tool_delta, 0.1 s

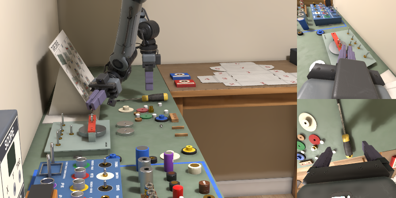R -5 454 1829, 0 100 0, -2 0 100, 94. L -186 431 1475, -38 34 -86, -91 5 42, 8. Base. Camera 526, 0 27 96, 100 2 0

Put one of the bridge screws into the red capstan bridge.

R500500500500500500500 L494500502500500500493
